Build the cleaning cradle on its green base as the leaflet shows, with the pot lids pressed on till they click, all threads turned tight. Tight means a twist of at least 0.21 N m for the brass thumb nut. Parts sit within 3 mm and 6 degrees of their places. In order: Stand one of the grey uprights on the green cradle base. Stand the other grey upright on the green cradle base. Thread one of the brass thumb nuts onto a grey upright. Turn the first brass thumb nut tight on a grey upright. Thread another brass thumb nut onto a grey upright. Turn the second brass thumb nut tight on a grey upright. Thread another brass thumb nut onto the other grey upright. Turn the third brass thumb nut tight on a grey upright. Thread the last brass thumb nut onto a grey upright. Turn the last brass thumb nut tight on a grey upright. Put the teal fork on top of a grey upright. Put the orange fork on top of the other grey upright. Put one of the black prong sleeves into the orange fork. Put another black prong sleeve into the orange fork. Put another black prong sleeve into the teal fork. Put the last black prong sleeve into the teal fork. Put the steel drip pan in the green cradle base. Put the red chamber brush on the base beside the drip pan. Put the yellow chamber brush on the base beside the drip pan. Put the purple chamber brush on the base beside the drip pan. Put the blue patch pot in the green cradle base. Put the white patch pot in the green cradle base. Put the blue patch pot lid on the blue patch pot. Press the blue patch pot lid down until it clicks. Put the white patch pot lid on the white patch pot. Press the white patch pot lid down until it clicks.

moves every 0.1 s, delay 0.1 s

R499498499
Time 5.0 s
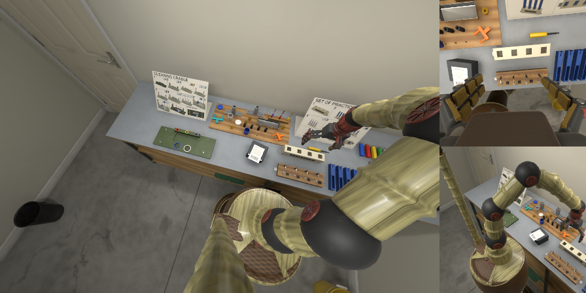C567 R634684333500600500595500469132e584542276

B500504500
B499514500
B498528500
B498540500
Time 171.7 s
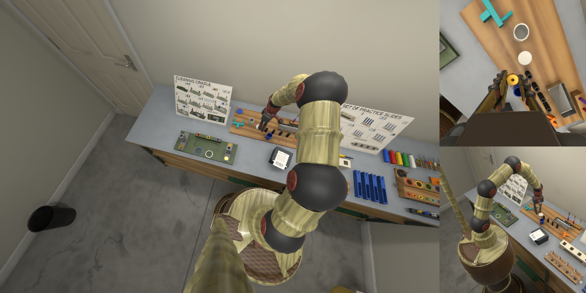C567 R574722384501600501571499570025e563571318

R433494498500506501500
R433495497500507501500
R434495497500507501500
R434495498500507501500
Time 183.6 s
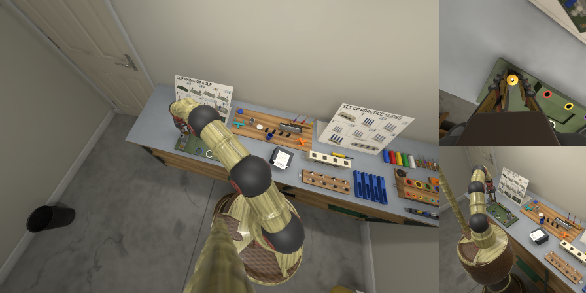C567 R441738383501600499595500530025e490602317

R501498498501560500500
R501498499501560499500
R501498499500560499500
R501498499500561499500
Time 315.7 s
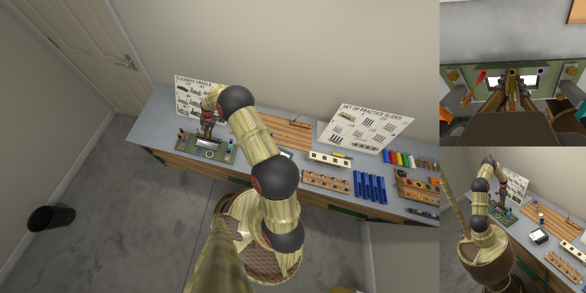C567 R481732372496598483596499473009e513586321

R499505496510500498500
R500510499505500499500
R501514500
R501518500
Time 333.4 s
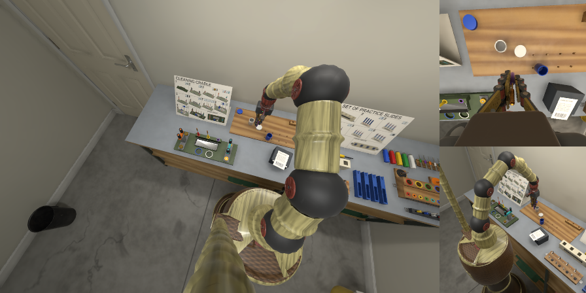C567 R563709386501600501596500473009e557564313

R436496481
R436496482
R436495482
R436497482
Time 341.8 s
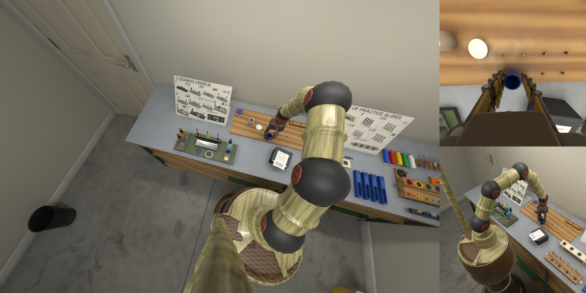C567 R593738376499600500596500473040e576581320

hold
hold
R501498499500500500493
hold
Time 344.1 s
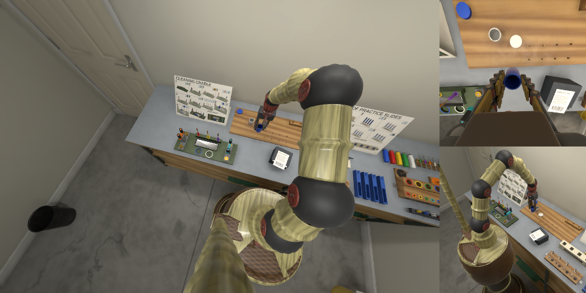C567 R565707377501600501596500473038e558559308

R434487493
R434488491
R435489489
R435489487
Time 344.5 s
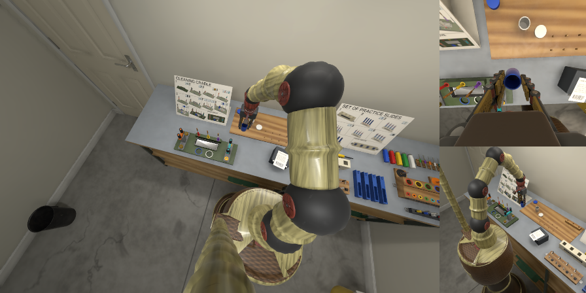C567 R538702375501600501596500473038e544555304

R436490484
R436490481
R437491478
R437493476
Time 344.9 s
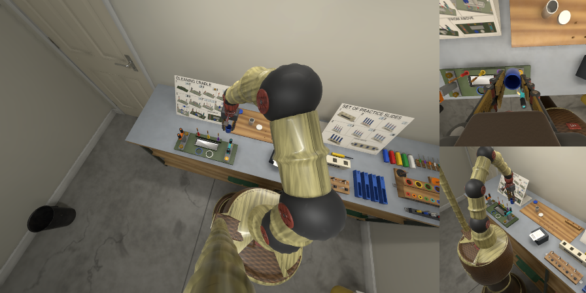C567 R512698370500600501596500473038e533553299

R438498474500500501500
R439503473
R441512472
R445521472
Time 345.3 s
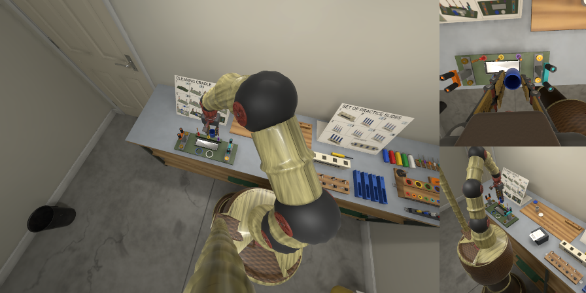C567 R487698361501600501596500473038e521553295

R453535475
R462545480
R477555486
R488557492
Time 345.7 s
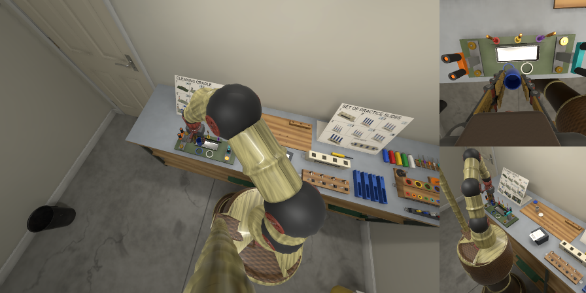C567 R466713351501600501596500473038e505565298

R497548496
R500534497501500501500
R501520498
R501513497
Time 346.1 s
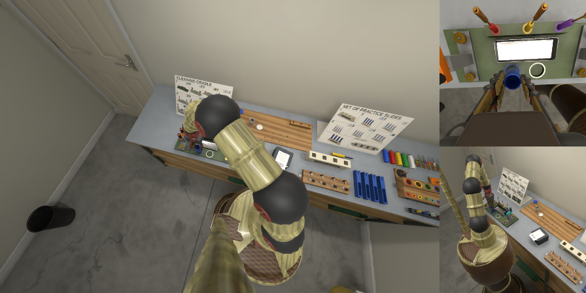C567 R465731349500600501596501473038e500575302

hold
R500501499
hold
R501499499
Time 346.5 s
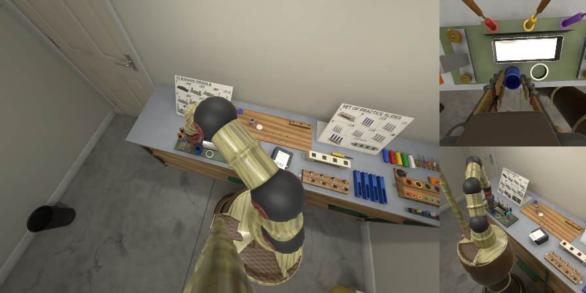C567 R464734349499600501596501473038e500576303

R501499499
R501503499
R500508499499500501500
R501511499
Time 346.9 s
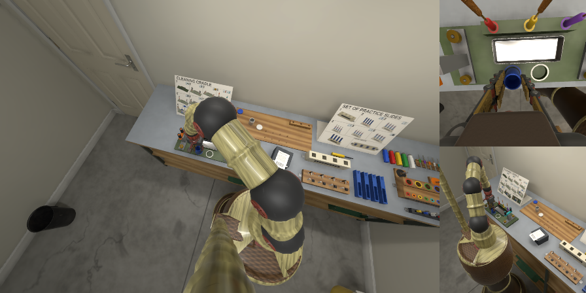C567 R464735349499600501596501473038e500577303

R501510499
R501506499
hold
hold
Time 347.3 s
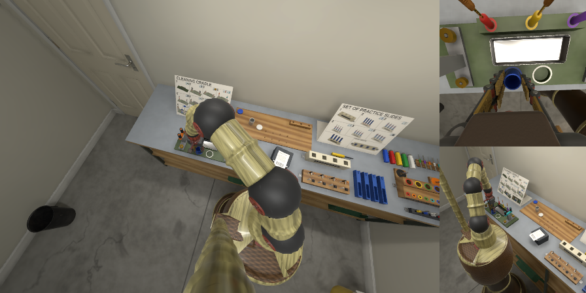C567 R464739350499600500596501473038e499580305

R501500498500500500513
hold
hold
hold
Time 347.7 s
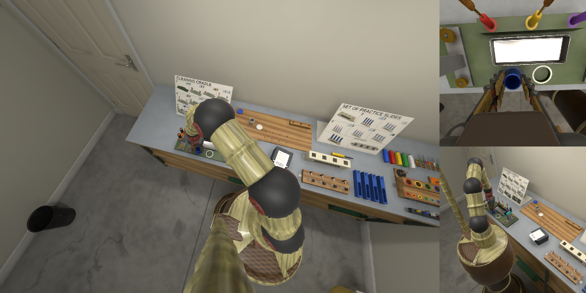C567 R464739350499600500596501473042e499581305

hold
hold
R501487499
R502469500
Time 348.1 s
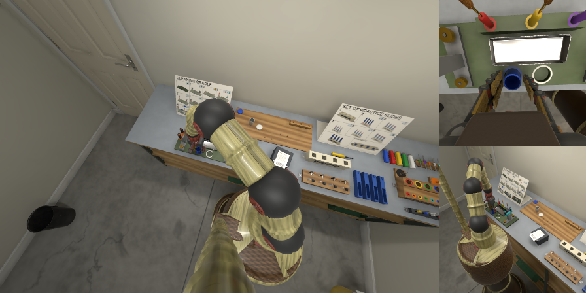C567 R465739349499600500596501473051e499581305

R507451504
R517441508
R528442515500500500507
R539449523
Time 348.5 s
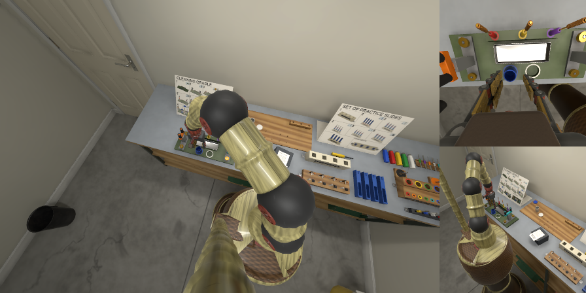C567 R469720352498600501596502473051e505569301

R548461528499500499500
R554470532
R557478534
R559485534
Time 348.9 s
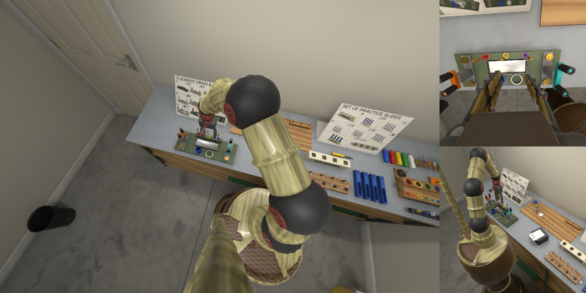C567 R491704366498600500596502473058e522558301

R560490534
R560493534
R560496534
R560497534
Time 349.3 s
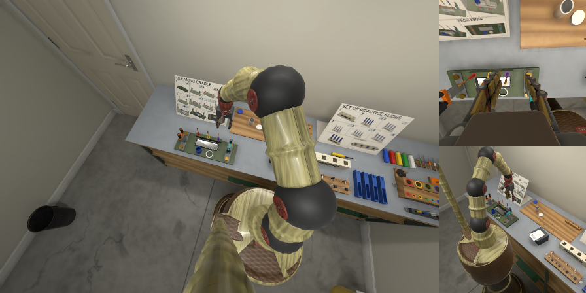C567 R514702380498600500596502473058e534559307

R561498534
R561500535
R561504534
R560508534
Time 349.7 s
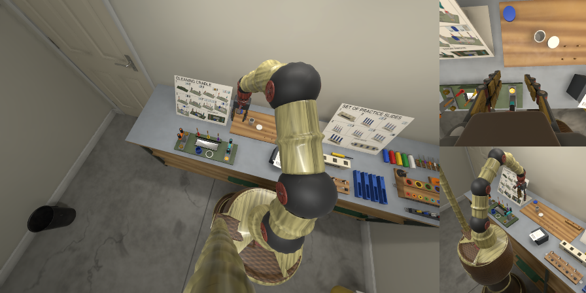C567 R535702392498600499596501473058e542562313

R557515533
R553525530
R544534524
R531540516
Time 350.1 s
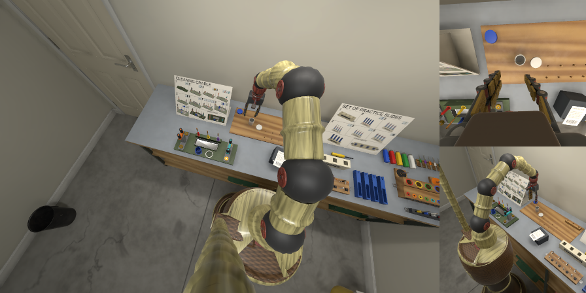C567 R559712406499600499596501473058e555576325

R517538507
R506529501
R501516499
R500507498501500499500
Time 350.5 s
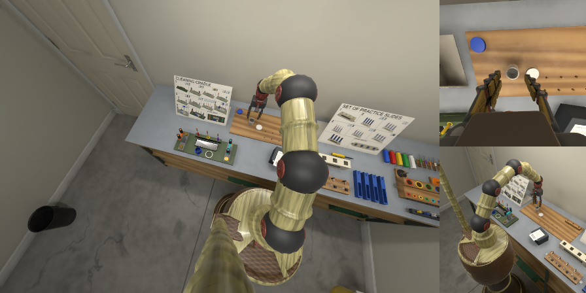C567 R563724408499600499596501473058e558584329

hold
hold
hold
R501511499
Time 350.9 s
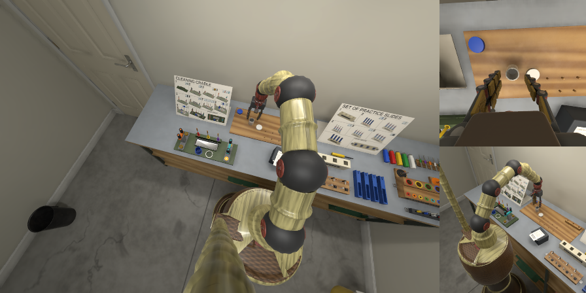C567 R563725408500600500596500473058e558586330

R500523498501500500475
R500531497
R500526499
R500516499
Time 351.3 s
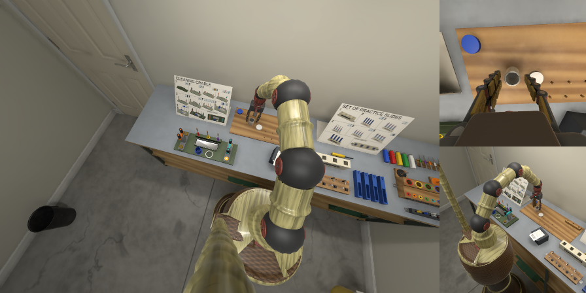C567 R563736408500600500596500473058e558593333

R501505498
hold
R501497498500500500500
hold
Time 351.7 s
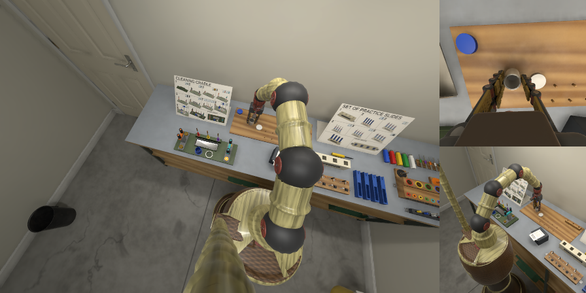C567 R563738408500600500596500473039e558594333

hold
hold
R500498499500500500493
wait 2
R498479496
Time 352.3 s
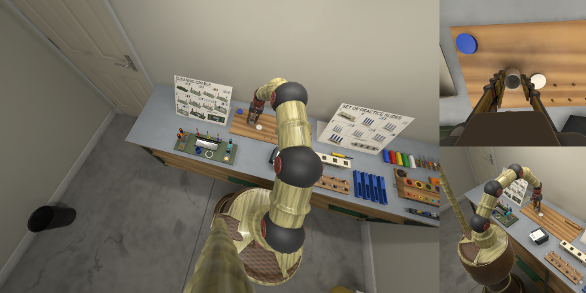C567 R563738408500600500596500473038e558594333

R493460492
R481446484
R469449473500500500504
R460455466
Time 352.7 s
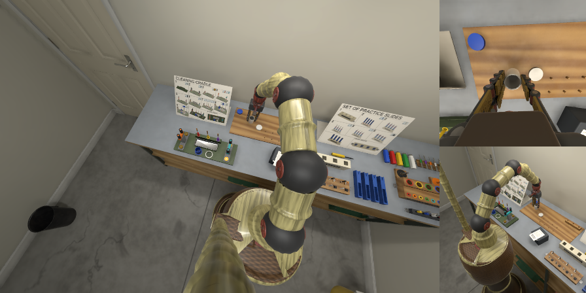C567 R559726405500600501596500473038e555583327

R455462462
R452469460
R451474459
R450478458
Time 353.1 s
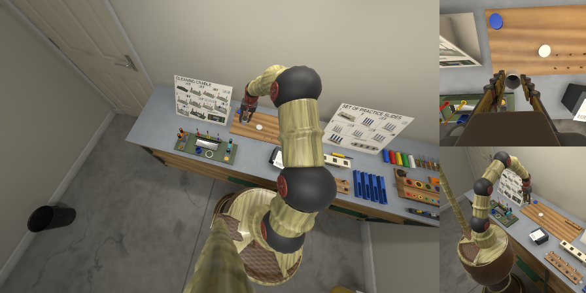C567 R542710392501600502596500473038e546566316

R449481456
R448484455
R447485456
R447489456
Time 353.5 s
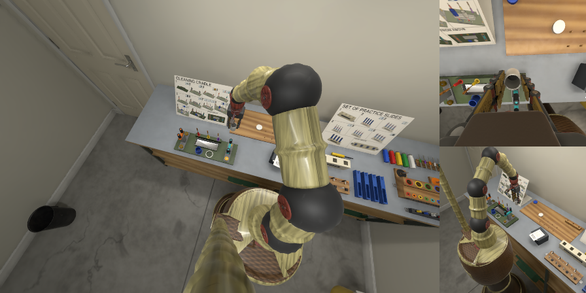C567 R521702375501600502596500473038e536556304

R447494455
R447503455
R449512457
R455527462
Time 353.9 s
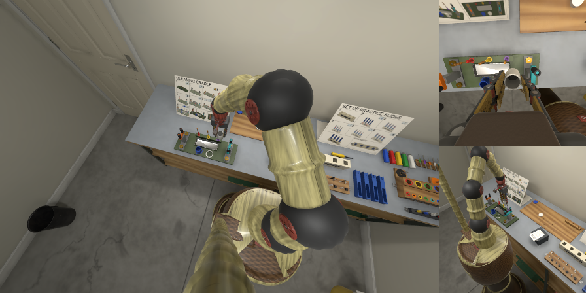C567 R500700358501600502596500473038e526551294

R464541469
R477554479
R487558488
R496550494
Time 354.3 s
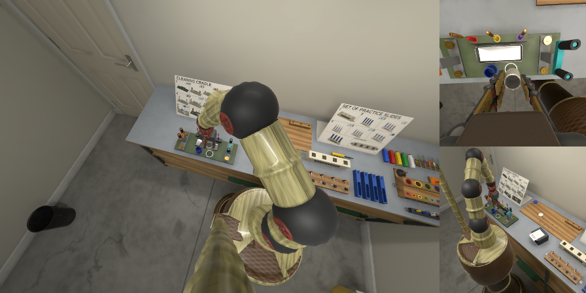C567 R485715346501600501596499473038e515559296

R500536497501500501500
R501522498
R501514498
R500507498
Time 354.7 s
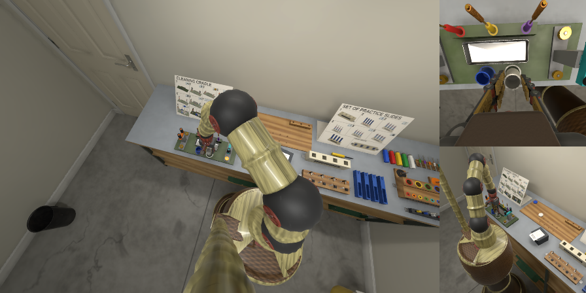C567 R483733344500600501596500473038e510571302

hold
hold
hold
R501502499
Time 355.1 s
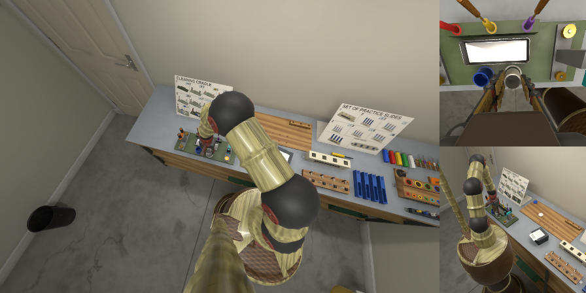C567 R483734344500600501596500473038e509572303

R501507499499500501500
R501511499
R501510499
R501506498
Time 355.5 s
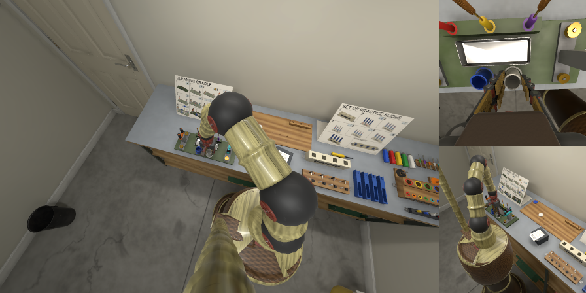C567 R483738344499600500596501473038e509574305

R501501498501500500500
hold
hold
R501500499500500500513
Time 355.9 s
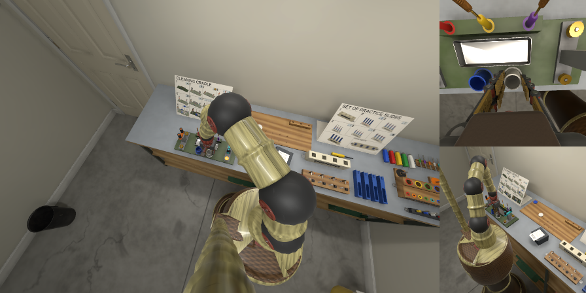C567 R483739345499600500596501473038e508575305

hold
hold
hold
hold
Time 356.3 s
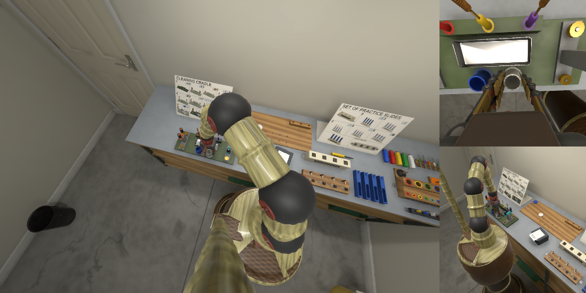C567 R484739344499600500596501473049e508576305

hold
R501495498
R500480498
R501462499
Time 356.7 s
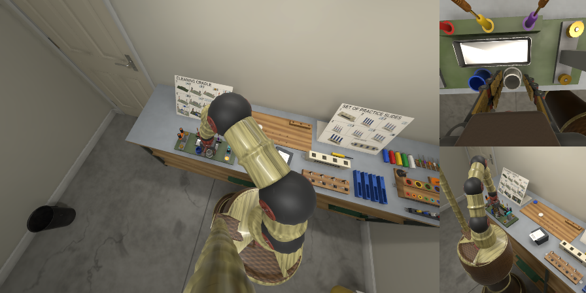C567 R484738344499600500596501473051e508575305

R503445502
R508439505
R516439513
R525446520499500500513
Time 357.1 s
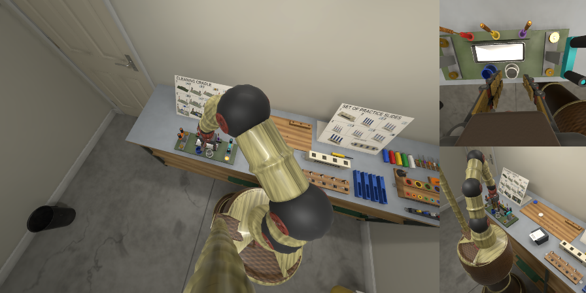C567 R486714347499600501596502473051e517558296

R536458529
R542470536
R546484541
R547494544
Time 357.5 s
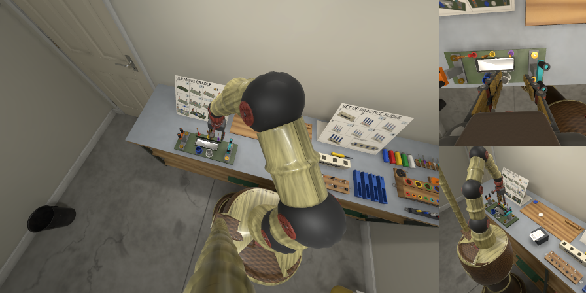C567 R499702359498600500596502473057e525553295

R546500546
R544502548
R541503549
R538503551
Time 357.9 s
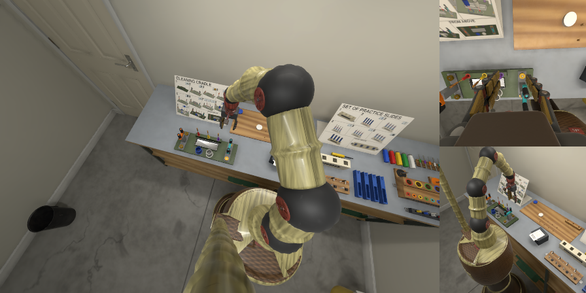C567 R517702377498600499596501473064e534557305

R535504554
R532506556
R529508557501500499500
R526510558
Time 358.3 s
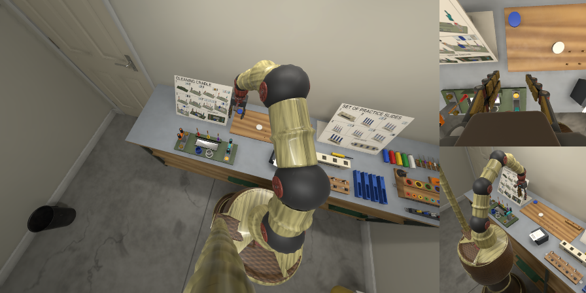C567 R531705400499600499596501473064e540567317

R522514558
R520520556
R518528552
R515535546
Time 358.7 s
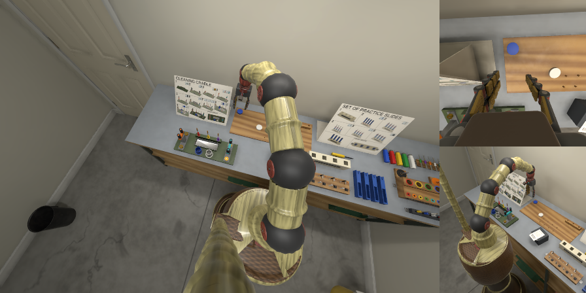C567 R539712423499600499596500473064e545585331

R510540533
R507540519
R504531507
R501520501
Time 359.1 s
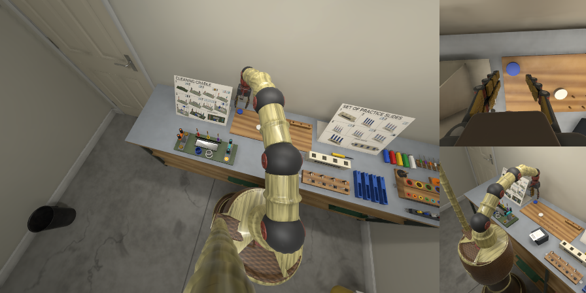C567 R543729435500600499596500473064e547611341

R500509498
hold
hold
hold
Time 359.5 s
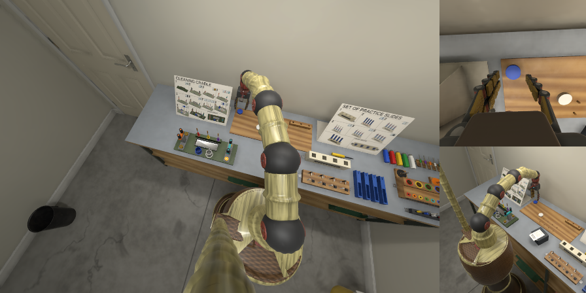C567 R543732436500600500596500473065e547613342

R502511498
R502522499501500499476
R502529498
R501523499
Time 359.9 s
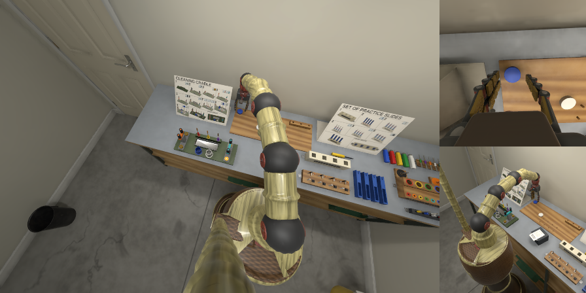C567 R544738436501600500596500473064e547616343

R501514498
R501504498
hold
hold
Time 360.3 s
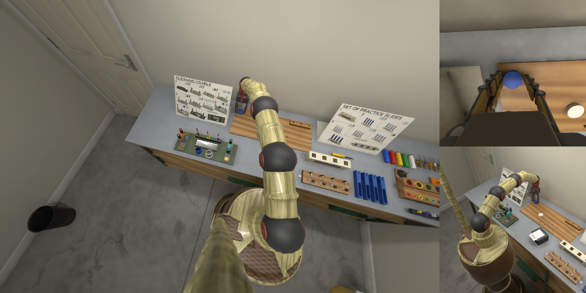C567 R544744436501600501596500473049e547622343

hold
hold
R500498498500500501492
hold
R501498498500500500500
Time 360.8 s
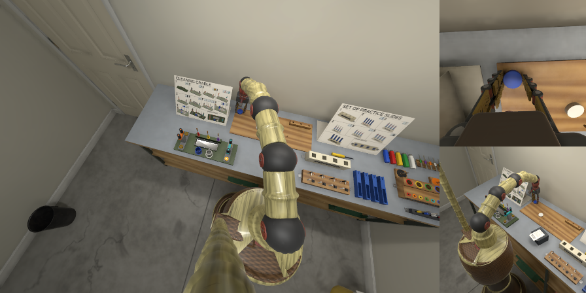C567 R544744436500600500596500473046e547622343

hold
hold
R499480494
R498462487500500500504
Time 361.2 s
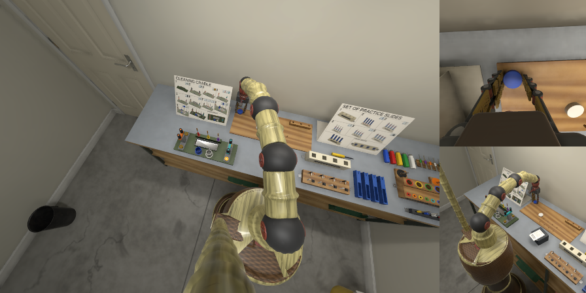C567 R544744436500600500596500473045e547622344

R495449476
R493453462
R490458452
R488463445
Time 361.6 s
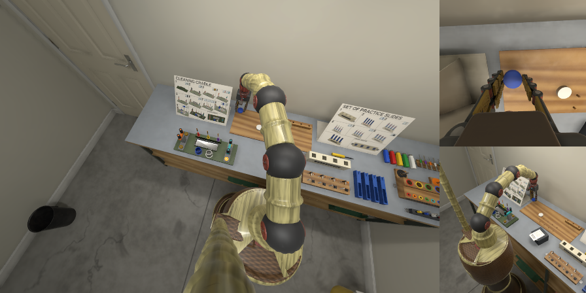C567 R542728427500600501596500473046e546600337

R484470439
R481475437
R476478437
R472480438
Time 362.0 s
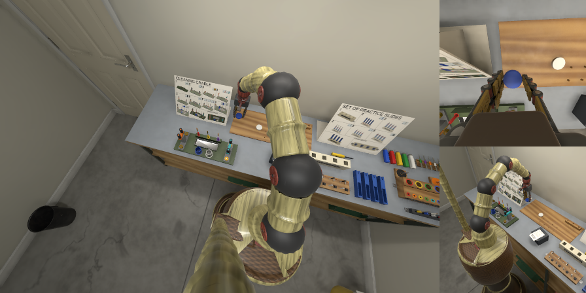C567 R534715401501600502596500473046e541573321

R467482440
R462484443
R456485448
R451486452
